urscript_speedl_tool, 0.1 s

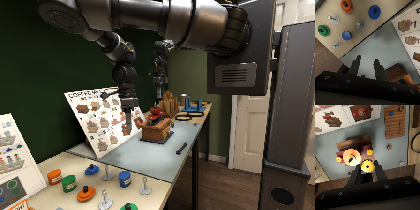R 16 123 903, 0 100 0, 43 0 90, 37. L -129 195 574, 0 100 0, -24 0 97, 38. Base. Camera 1227, -1 19 98, 100 4 0

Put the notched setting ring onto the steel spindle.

speedl(in_tool([0.013, -0.175, -0.093, 0.00, 0.00, 0.00]), a=5) # right
rq_move(191) # right
speedl(in_tool([0.000, 0.000, 0.000, 0.00, 0.00, 0.00]), a=5) # left
rq_move(167) # left
set_base([0.000, 0.000, 0.00])
